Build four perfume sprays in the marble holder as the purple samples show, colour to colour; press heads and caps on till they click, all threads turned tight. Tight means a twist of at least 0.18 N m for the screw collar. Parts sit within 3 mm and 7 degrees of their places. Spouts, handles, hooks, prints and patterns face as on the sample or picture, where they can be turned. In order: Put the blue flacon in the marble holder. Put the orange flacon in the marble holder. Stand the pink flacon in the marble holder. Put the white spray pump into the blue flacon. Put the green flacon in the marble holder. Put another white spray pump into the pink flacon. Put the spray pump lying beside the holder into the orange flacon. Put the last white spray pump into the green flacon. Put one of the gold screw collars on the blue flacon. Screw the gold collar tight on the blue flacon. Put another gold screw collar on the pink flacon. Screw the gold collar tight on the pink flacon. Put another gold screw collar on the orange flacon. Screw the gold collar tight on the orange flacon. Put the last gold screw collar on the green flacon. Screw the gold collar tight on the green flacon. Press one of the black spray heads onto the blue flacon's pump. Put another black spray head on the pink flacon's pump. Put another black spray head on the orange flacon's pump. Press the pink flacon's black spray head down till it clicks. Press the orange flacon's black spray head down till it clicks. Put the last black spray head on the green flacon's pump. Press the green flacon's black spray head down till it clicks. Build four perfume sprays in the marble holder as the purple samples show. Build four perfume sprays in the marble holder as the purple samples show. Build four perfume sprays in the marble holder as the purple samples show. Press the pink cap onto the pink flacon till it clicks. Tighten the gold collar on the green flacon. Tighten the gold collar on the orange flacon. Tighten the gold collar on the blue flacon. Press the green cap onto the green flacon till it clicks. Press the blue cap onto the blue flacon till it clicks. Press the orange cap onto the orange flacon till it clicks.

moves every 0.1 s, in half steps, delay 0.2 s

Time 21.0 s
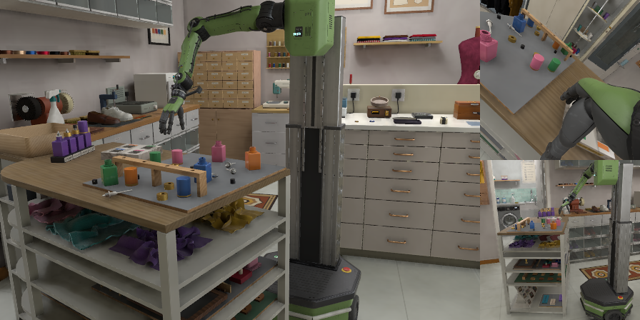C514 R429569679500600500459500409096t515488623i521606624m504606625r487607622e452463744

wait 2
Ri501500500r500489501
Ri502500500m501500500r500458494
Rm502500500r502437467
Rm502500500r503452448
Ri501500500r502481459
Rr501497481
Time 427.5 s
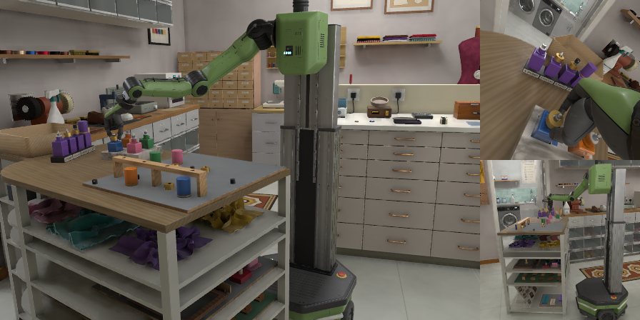C514 R371571659500600500410500545018t516524624i515568625m506545570r490541562e453522693

Rt485509500i513492500
Rt495510500i506491500
Rt505512499i497489498
Rt511513498i492486496
Rt512508500
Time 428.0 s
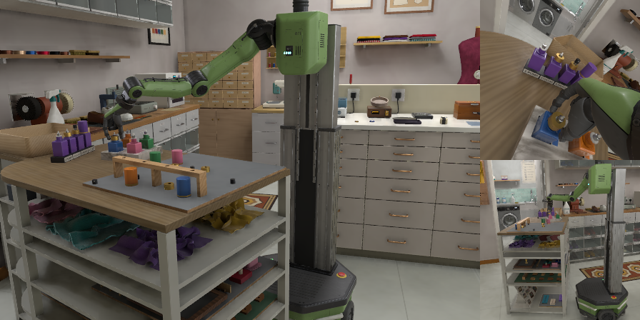C514 R371571659500600500411500545008t497530625i533562626m506545570r490541562e453522693

Rt512507500i493489497
Rt512507499i493490496
Rt512508498i492490496
Rt513509497i492489495
Rt514510497i492489495
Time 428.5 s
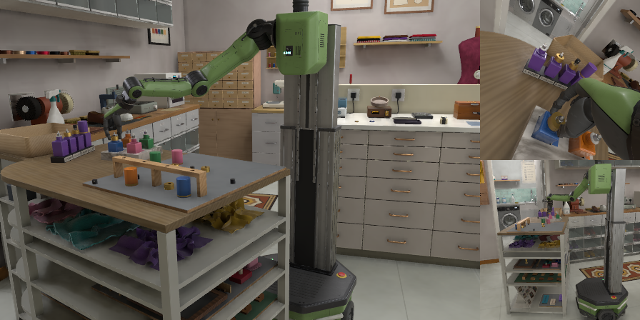C514 R371571659500600500410500545005t503532625i530561626m506545570r490541562e453522693

Rt514510496i492488495
Rt515511497
Rt510509497i497490497
Rt505494501i497506501
Rt505491501i498510502
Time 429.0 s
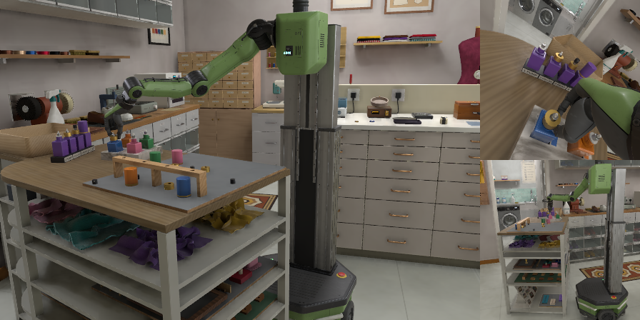C514 R371571659500600500411500545004t512533623i517559624m506545570r490541562e453522694

Rt505490501i499511501
Rt500494500i501507500
R502500501t491498500i508502500
R502500501t484504500i514496500
Rt484508500i515492500
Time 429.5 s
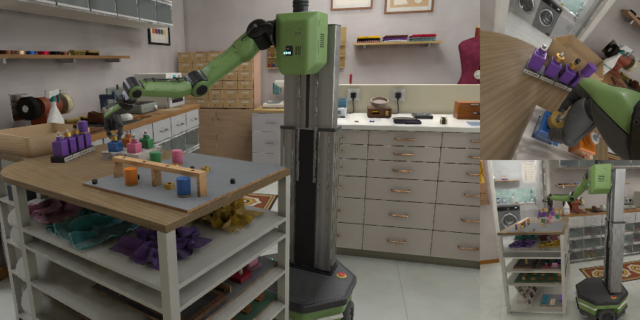C514 R371571658500600500410500545019t516523624i515569625m506545570r490541562e453522693

Rt491509500i509492500
Rt501510500i500490499
Rt509513499i494487497
Rt511513499i492486496
Rt511508500i493490497
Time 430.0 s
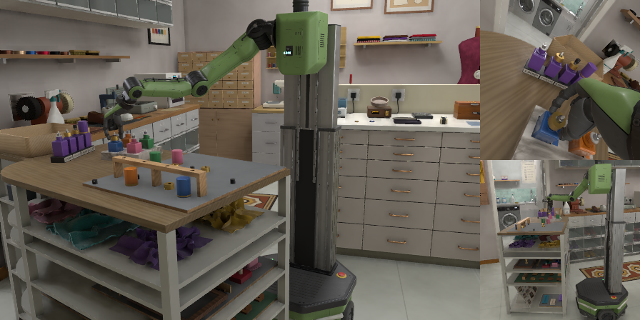C514 R371571659500600500411500545006t499532624i532560625m506545570r490541562e453522693

Rt512507499i493490496
Rt512508498i492490495
Rt513508497i492489495
Rt513509497i492489495
Rt514510497i493489496
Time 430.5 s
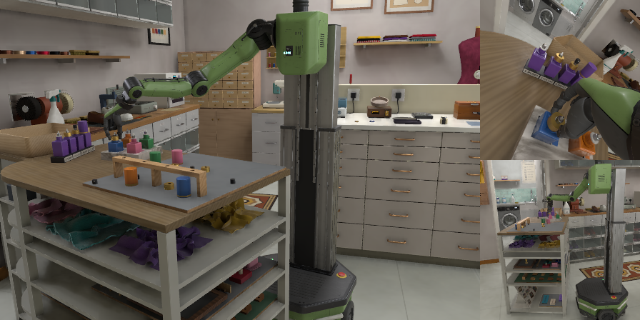C514 R371571659500600500411500545006t503532624i528561626m506545570r490541562e453522693

Rt515511497i494489496
Rt511510497i496490497
Rt509509497
Rt505492501i498508502
Rt504489501i498512501
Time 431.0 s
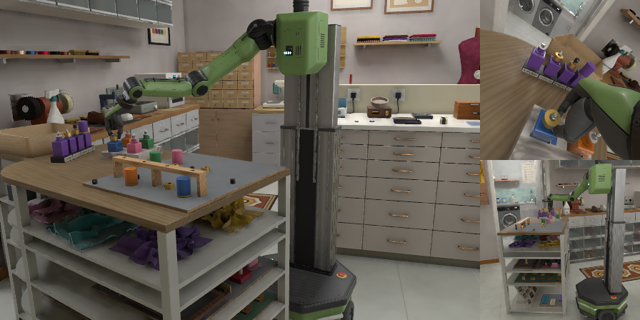C514 R371571660500600500411500545004t512533623i517559624m506545570r490541562e453522694

Ri499511501
Rt495496500i505505500
Rt487501500i513498500
R502500501t483506500i516493500
Rt488509500i512492500
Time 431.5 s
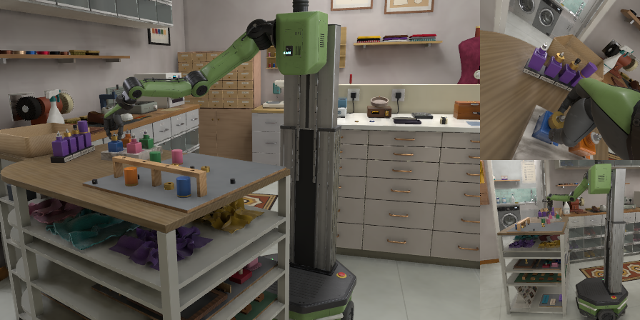C514 R371572658500600500410500545020t515523624i516570625m506545570r490541562e453522693

Rt496510500i503491499
Rt506512500i496489498
Rt511513499i492486496
Rt512508500i493489497
hold
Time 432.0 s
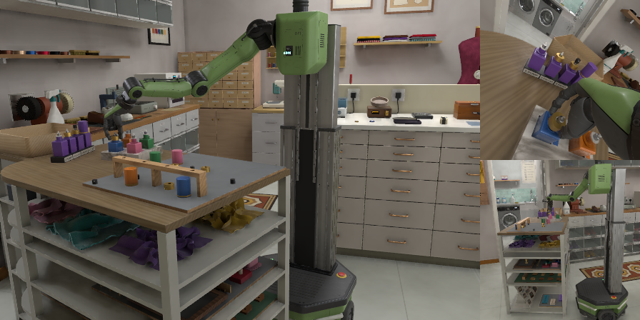C514 R371572659500600500411500545004t499533624i532559625m506545570r490541562e453522693

Rt511507499i493489496
Rt511508498
Rt511508498i492489495
Rt512508498
Rt512509498
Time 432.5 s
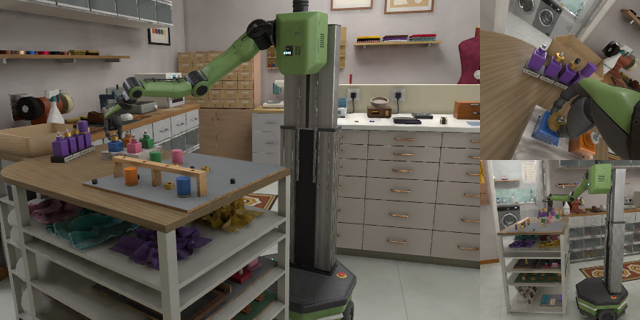C514 R371572659500600500410500545005t503533624i529561626m506545570r490541562e453522693

Rt512510498i495489496
Rt512510498
Rt504497500i498502500
Rt502494500i501505500
Rt499493500i502505500
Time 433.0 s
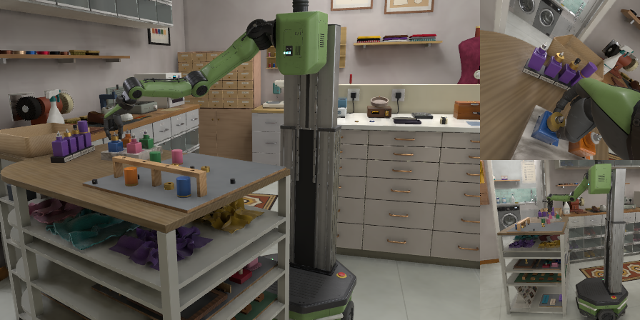C514 R371572659500600500410500544008t505531624i523563626m506545570r490541562e453522693

Rt497496501i503503500
Rt494500500i505499500
Rt492505500i508495500
Rt493506500i508494500
Rt498507500i503493499
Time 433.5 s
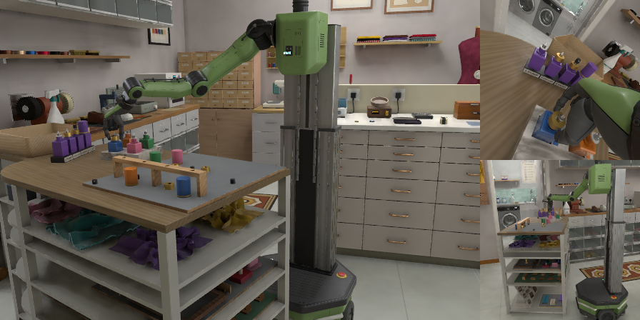C514 R371572659500600500411500545017t504524624i526568626m506545570r490541562e453522693

Rt504510500i496491498
Rt510513499i492487497
Rt511512498i492487496
Rt512507500i494489497
hold
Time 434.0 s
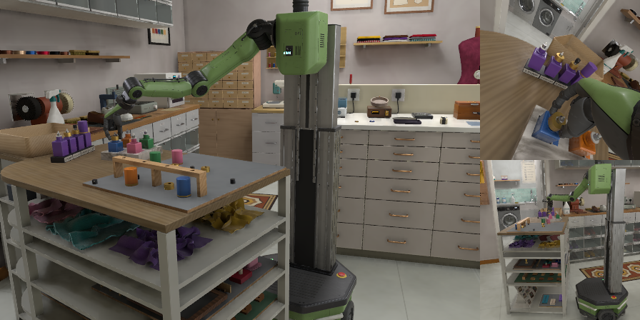C514 R371572659500600500411500545003t500534624i531559625m506545570r490541562e453522693

Ri494489496
Rt510507499i493489496
Rt511508499
hold
Rt511508499i494489496
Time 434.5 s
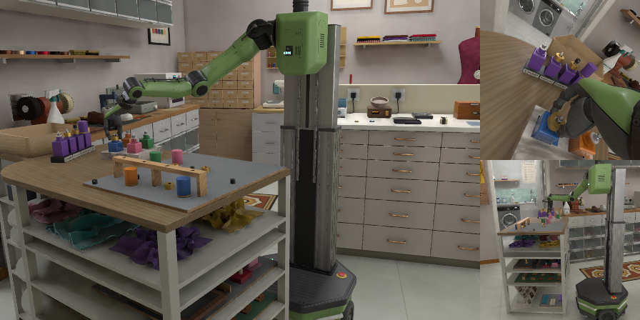C514 R371572659500600500410500545005t502533624i529560626m506545570r490541562e453522693

hold
hold
Rt499496500i501502499
Rt498494500i503504499
Rt498495500i504503500
Rt497499500i503501500
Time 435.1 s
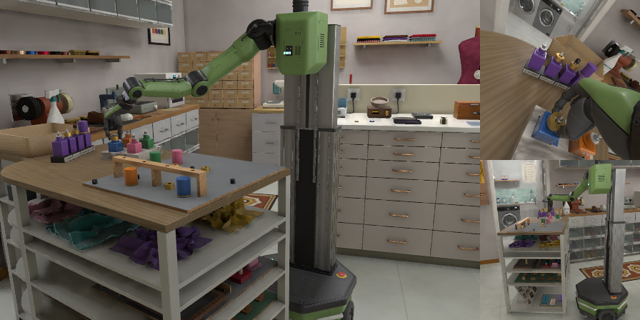C514 R371572659500600500410500544007t502532624i527562626m506545570r490541562e453522693

Rt496502500i503498500
Rt496503500i503497500
Rt499504500i502496500
Rt504506500i498494499
Rt509511499i493489497
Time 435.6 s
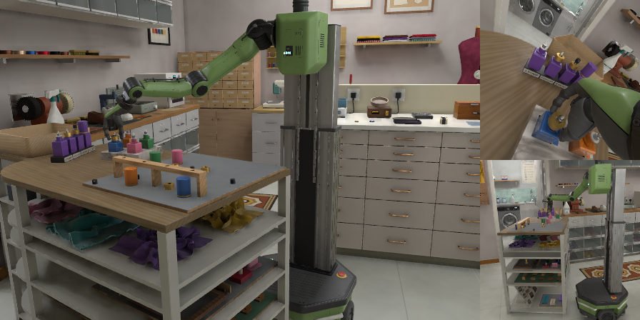C514 R371572659500600500411500545010t497529624i533563625m506545570r490541562e453522693

Rt511513499i491487496
Rt512507500i493489497
Ri494489497
Ri494489497
Ri494489496
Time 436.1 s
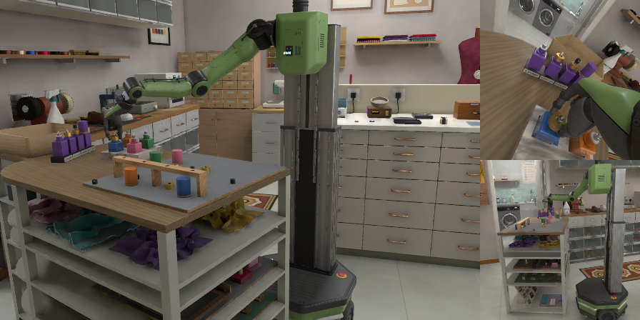C514 R371572659500600500411500545003t501534624i530560626m506545570r490541562e453522693

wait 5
Rt506510498
Rt501503499i499495498
Rt496497500i503501500
Rt497495500i503503500
Rt502493500i498506500
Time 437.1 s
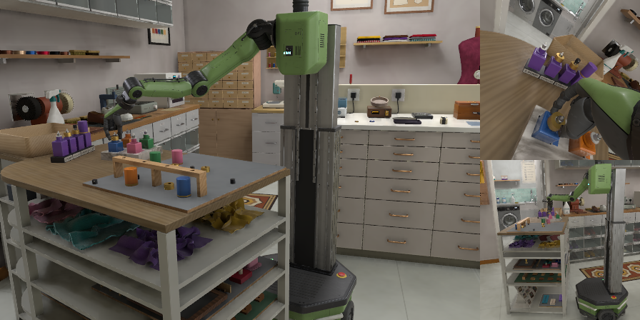C514 R371572659500600500410500545005t500533624i530561626m506545570r490541562e453522693

Rt509492500i491507500
Rt514493500i486506500
Rt501500500i499500500
Rt499501500i500501500m500500501r500500501
Rt506499500i495502500m500499504r500499504
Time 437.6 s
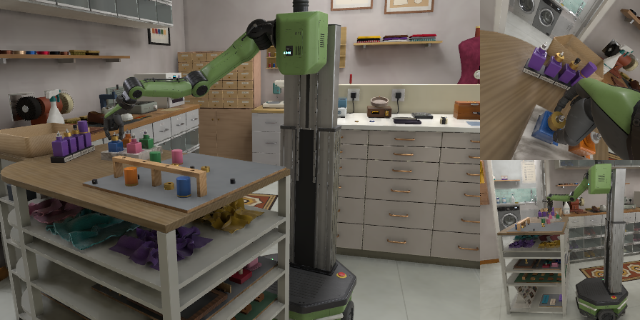C514 R371572659500600500411500545019t510523624i521569626m506545570r490541562e453522693

Rm500499504r500499504
Rt507497500i495503500
R500498500t502498500i497502499
R502496501
hold
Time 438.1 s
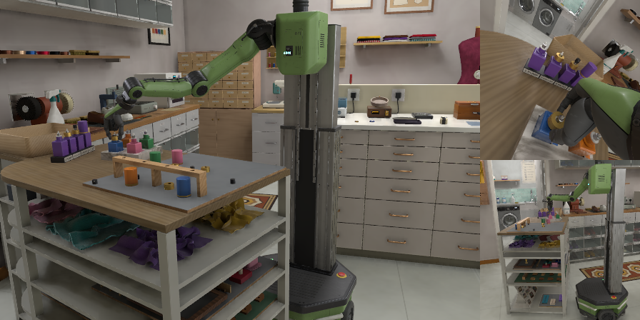C514 R371572659500600500411500545020t515522624i517572626m506543574r490540566e453522693

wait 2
R500500500
Rt500501500
Rt500506500i500496500
hold
Rt500505500i500496500
Rt500499500i500496500
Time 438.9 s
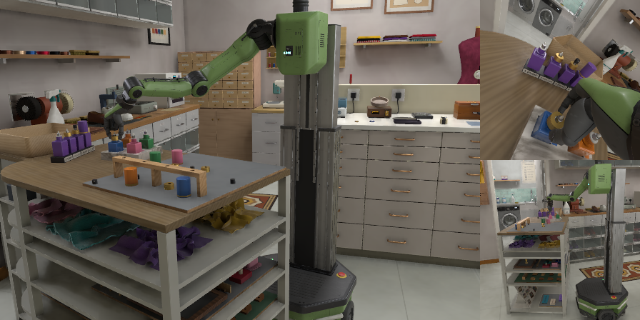C514 R371571659500600500411500545019t515523624i515572625m506543574r490540566e453522694

Ri500496500
Rt500505499i500498500
Rt501511498i501494499m500500498r500500498
Rt501515497i502490497m500500497r500500497
Rt501512497i502488497m500500497r500500497
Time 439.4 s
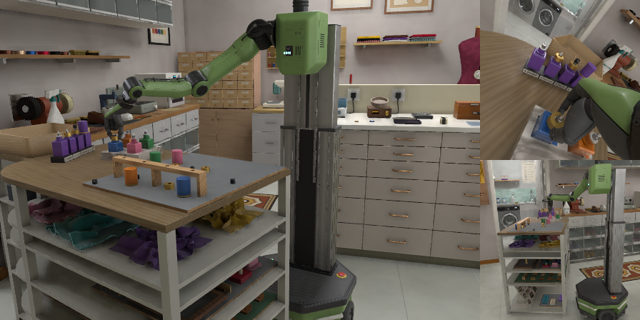C514 R371571659500600500411500545015t515525625i515567625m506543574r490540566e453522694

Rt501513497i502487496m500500497r500500497
Rm500500497r500500497
Ri501487497m500500497r500500497
hold
Ri501488497m500500497r500501497
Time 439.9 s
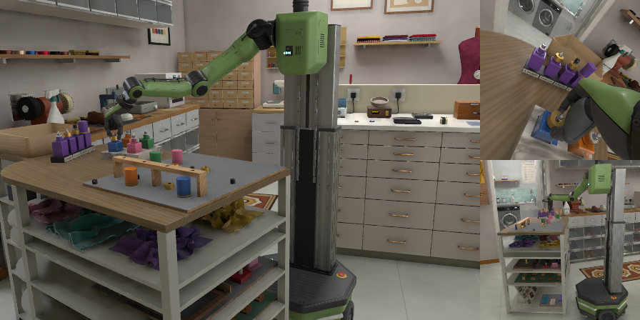C514 R371571659500600500411500545013t515528625i516567625m506544569r490540561e453522694

hold
Rm500500497r500501498
hold
Rm500501498r500501499
hold
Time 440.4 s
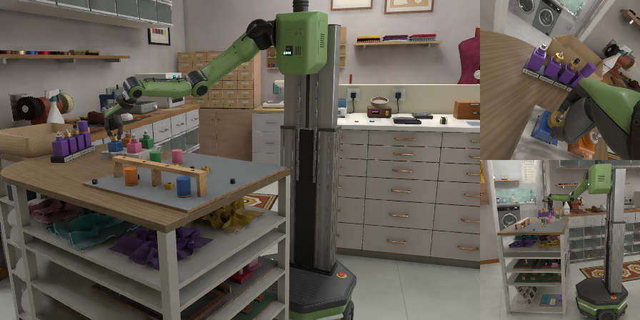C514 R371571659500600500411500545013t515528625i516567625m506544565r490541557e453522694

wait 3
Rt501512497i501489497m500500501r500500501
Rt500499500i500501500m500500502
Rt500495500i501505500m500500503r500499502
Rt495496500i505504500r500499502
Rt489500500i511500500m500500502r500499503
Rt484506500i514494500m500500502
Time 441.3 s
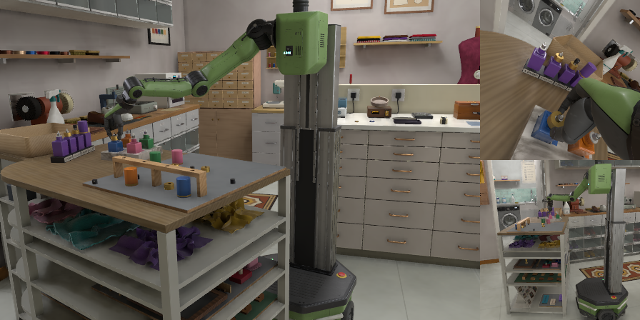C514 R371571659500600500411500545016t515526625i516569625m506545565r490542557e453522694

Rt486508500i512492500
Rt495509500i505491500m500500502r500500501
Rt505512499i497489498r500500501
Rt511514499i492487496
Rt513508500r500500501
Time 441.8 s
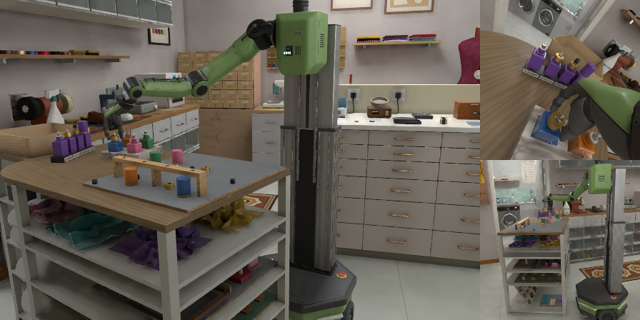C514 R371571659500600500411500545008t497531625i533563626m506545568r490541560e453522694

Rt512507500
Rt512507499i494490497m500500501
Rt513507498i493490496
Rt513508497i492490495
Rt514508497i492490495
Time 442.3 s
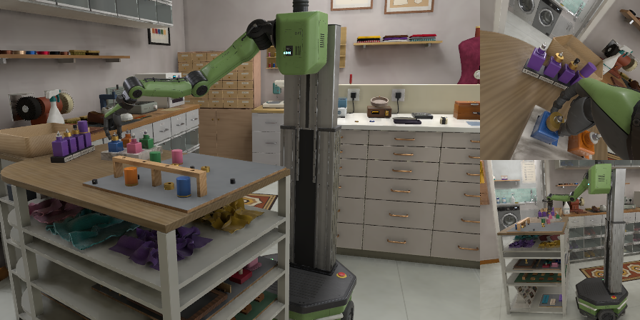C514 R371571659500600500411500545003t502535625i529561626m506545569r490541562e453522694

Rt513509497i493490496
Rt511508497i495492497r500500501
hold
Rt505493501i497509502
Rt505490501i497512502
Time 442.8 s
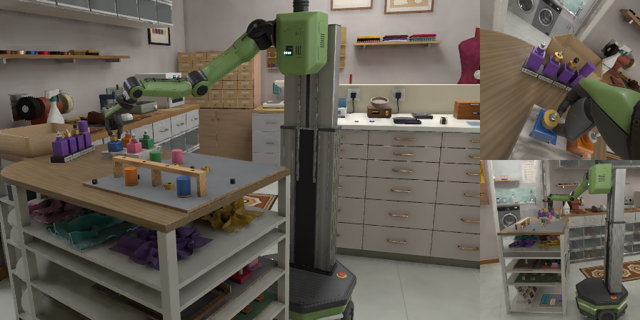C514 R371571660500600500411500545001t511535623i518558623m506545570r490541562e453522694

Rt506489501i498513502
Rt502494501i502507501
R500500500t492499500i509501500
Rt484504500i514496500
Rt484508500i515492500
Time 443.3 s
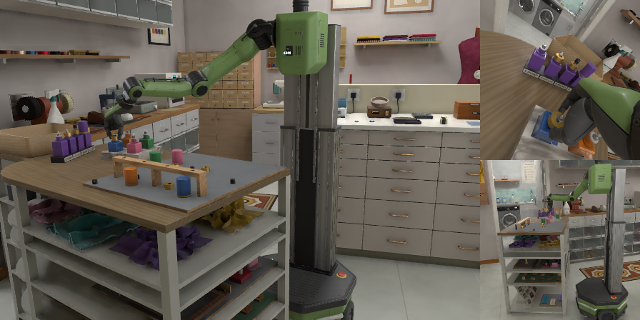C514 R371571659500600500411500545019t516524624i515571625m506545570r490541563e453522693

Rt491509500i509492500
Rt501511500i500490499
Rt509513499i494487497
Rt511513498i492486496
Rt512507500i493490497
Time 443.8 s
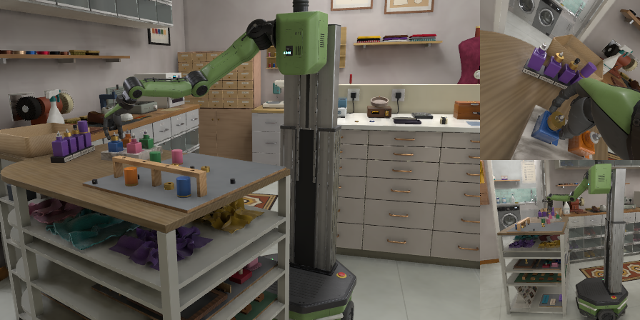C514 R371571659500600500411500545005t499533625i532561625m506545570r490541563e453522694

Rt512507499i493490496
Ri493490496
Rt512508497i492490495
Rt514508497i492490495
Rt515509497i493489496
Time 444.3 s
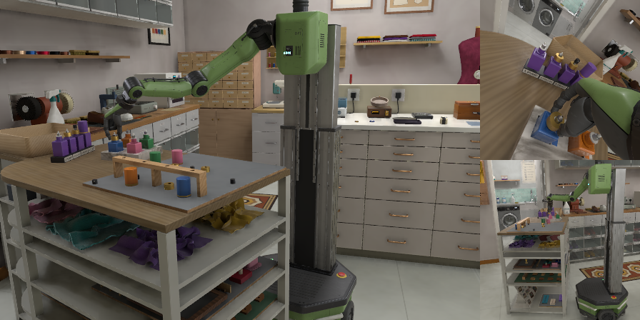C514 R371571659500600500411500545004t503534625i528562626m506545570r490541563e453522694

Ri494490497
Rt510509497
Ri498493498
Rt505492501i498509502
Rt504489501i498513502
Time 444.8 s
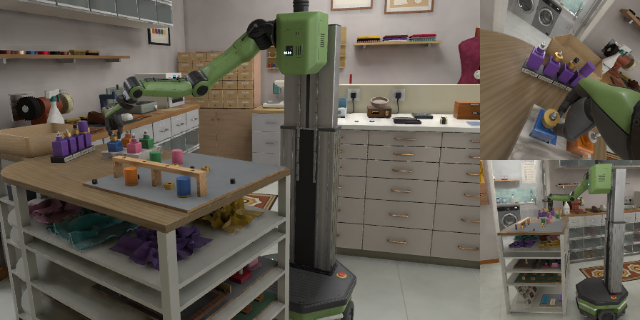C514 R371571660500600500411500545002t512535624i517559624m506545570r490541563e453522694

Rt503490501i499512501
Rt496495500i505505500
Rt487501500i512499500
Rt484506500i516494500
Rt488509500i512492500
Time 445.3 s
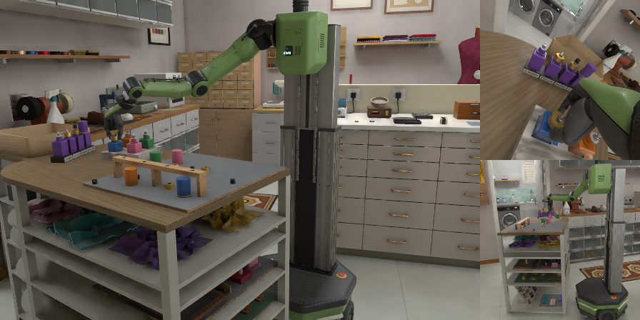C514 R371571659500600500411500545019t514524624i516571625m506545570r490541563e453522693

Rt497510500i504491499
Rt506512500i496488498
Rt510514499i492486496
Rt512508500i493489497
Rt512507499
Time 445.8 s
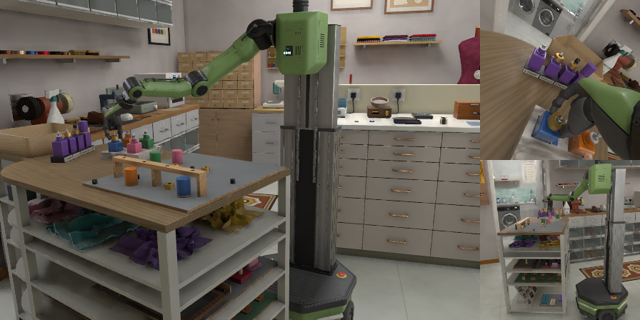C514 R371571659500600500411500545003t500534625i532561625m506545570r490541563e453522694

Ri493490496
Rt512508498i492489496
Rt513509497i492490495
Rt514509497i493489496
Rt515510497i494489496
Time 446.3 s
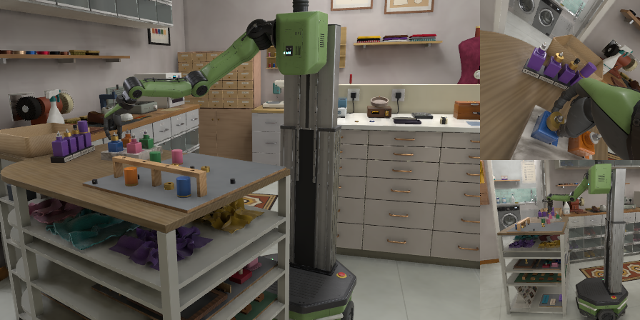C514 R371571659500600500411500545005t503533625i527562626m506545570r490541563e453522694

Rt510509497i495490497
Rt509509497
Rt505493501i497508501
Rt504489501i498512502
Rt504489501i498512501
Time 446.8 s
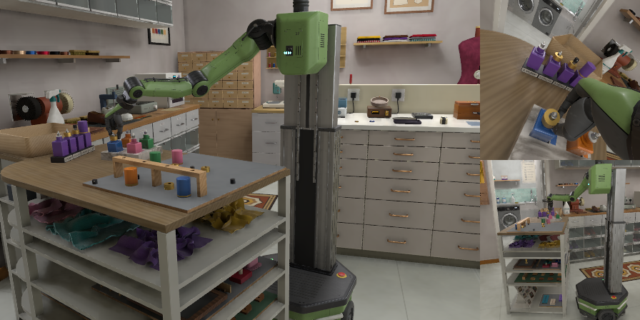C514 R371571660500600500411500545001t512535624i516558624m506545570r490541563e453522694

R500500497t499494500i503506500
Rt490500500i510501500
R502500501t484505500i515495500
Rt485508500i515492500
Rt492509500i507491500
